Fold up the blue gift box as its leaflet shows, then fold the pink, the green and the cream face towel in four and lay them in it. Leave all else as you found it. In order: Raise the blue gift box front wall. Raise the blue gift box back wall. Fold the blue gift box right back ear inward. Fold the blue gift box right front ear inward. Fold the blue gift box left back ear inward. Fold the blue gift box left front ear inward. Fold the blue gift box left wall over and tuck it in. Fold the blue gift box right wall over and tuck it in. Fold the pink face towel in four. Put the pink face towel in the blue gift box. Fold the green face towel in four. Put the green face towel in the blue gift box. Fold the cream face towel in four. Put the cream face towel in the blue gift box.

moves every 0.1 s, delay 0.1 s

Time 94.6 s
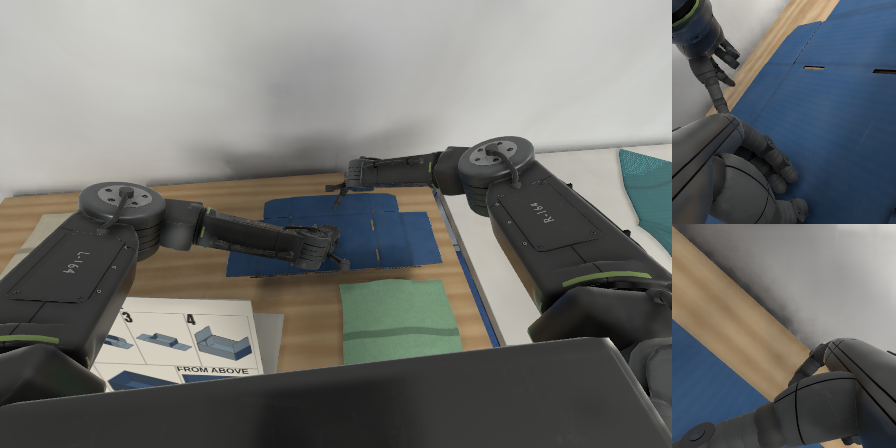C557 R511658379500600497493503600081t561475583i513566591m504620592r492533555l482533550e560572316 L497659331500600500468500405013t513473604i518447605m504447605r490447602l477445592e424578301 E494557

R500502499503500500500 Lm499501500
R500503499503500500500m500502499 Li500499501
R500503499503500501500m500502499
R500503500503500500500m500502499
R500503500503500500500m500502498
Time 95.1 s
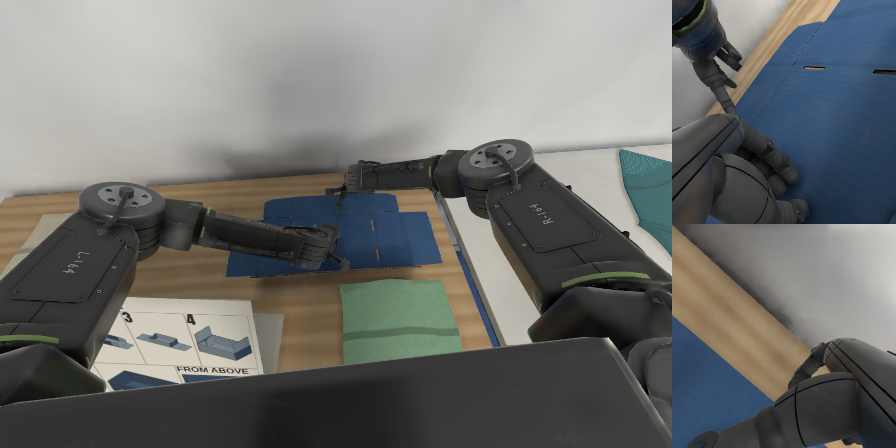C557 R510659379500600500493500600081t557475586i513566591m504623590r492533555l482533550e561573316 L497659332500600500468500405013t513473604i517447605m503448605r490447602l477445592e424578301 E494557

R500503499503500500500m500502498
R500504499m500502498
R500504499503500500500m500501499e497502500 Li501499501
Rm500501499 Lt499504501
R500502499
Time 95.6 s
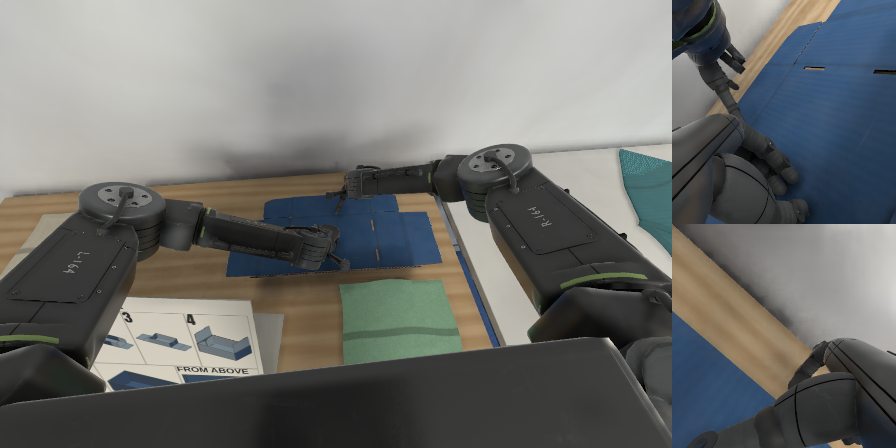C557 R510661379500600504493496600081t557475586i513566591m504626588r492533555l482533550e561575316 L497659332500600500468500405013t513474604i518448605m503448605r490447602l477445592e424578301 E494557

R500502499
R500502499 Lt498503501i500498500
R500501499
hold
hold
